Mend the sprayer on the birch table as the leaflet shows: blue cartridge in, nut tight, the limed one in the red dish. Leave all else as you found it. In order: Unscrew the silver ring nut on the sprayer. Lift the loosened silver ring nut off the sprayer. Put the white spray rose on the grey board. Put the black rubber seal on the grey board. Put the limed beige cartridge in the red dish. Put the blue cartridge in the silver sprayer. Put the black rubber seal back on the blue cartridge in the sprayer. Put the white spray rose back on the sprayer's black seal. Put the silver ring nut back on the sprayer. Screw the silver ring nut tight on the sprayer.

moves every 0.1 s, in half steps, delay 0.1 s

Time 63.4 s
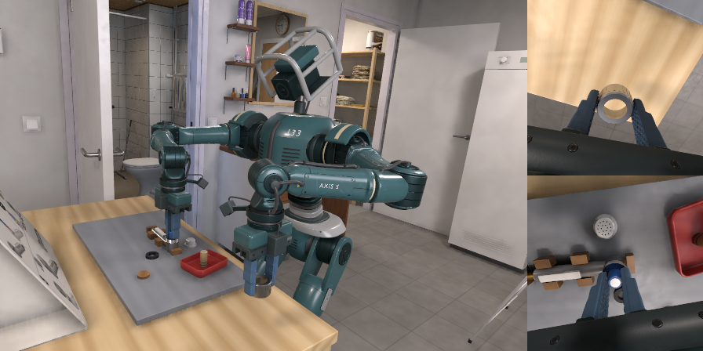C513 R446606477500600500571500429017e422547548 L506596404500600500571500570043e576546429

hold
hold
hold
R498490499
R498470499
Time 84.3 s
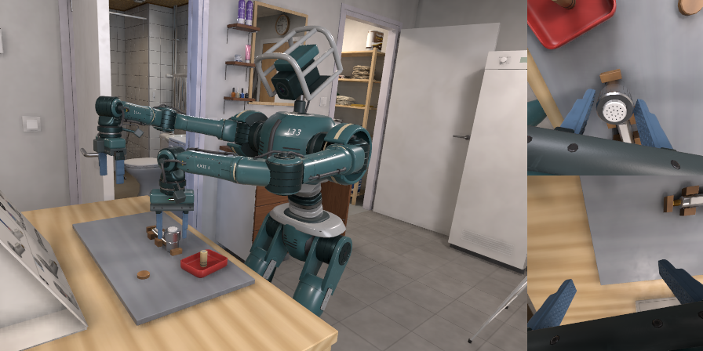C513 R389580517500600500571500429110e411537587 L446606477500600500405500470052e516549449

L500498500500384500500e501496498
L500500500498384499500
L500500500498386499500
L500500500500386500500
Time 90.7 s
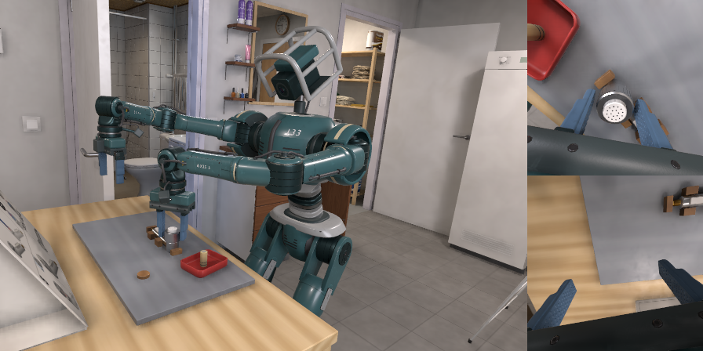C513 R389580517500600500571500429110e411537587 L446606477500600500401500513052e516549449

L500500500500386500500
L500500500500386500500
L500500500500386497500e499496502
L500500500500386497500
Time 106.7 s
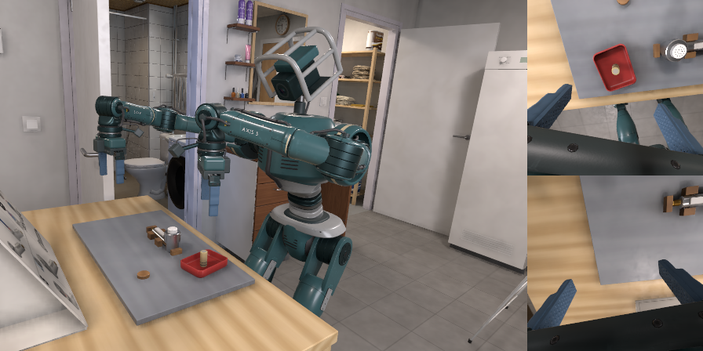C513 R389580517500600500571500429110e411537587 L473576458500600500470500595110e543534434

done
